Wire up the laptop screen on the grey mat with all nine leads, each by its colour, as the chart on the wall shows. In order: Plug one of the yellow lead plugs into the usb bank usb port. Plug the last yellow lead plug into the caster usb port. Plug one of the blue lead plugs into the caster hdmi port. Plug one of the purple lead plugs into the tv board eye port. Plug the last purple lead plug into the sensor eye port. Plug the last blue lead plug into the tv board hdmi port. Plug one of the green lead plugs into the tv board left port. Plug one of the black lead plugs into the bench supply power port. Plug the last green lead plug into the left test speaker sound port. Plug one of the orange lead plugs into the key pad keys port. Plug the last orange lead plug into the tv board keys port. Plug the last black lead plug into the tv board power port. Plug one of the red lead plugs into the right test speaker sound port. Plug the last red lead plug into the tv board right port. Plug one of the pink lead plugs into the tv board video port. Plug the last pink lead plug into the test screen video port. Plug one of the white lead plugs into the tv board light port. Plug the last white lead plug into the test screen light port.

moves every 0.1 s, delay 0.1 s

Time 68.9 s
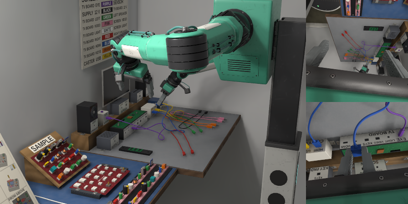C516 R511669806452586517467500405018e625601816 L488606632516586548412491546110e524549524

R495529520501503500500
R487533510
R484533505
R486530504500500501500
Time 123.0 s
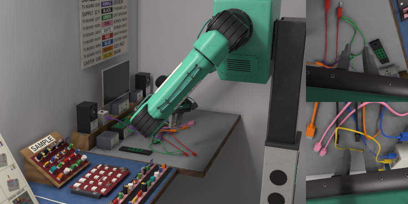C516 R522684808512587549403500524025e598606814 L525663706487597520411498454023e497623608

L479466457504516503511e481465446
L480468457504516502500e486461442
L480468457504516502512e492457439
L480468457504516503500e499453437
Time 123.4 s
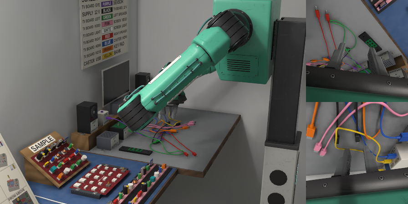C516 R522684808512587549403500524025e599606814 L516648689489595529403497475046e489609586

L480468457504516502512e506449436
L480468457505516502500e515446436
L481469458505516501511e523445439
L481469458504516501500
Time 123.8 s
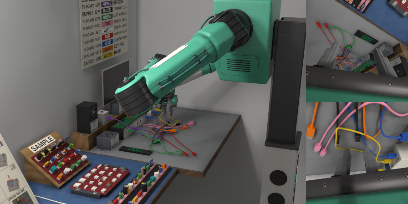C516 R522684808512587549403500524025e599606814 L506634670494593537400494499070e491587558

L480468457505516501512
L481468457505516501500
L481469458504516501511
L482470459504516500500
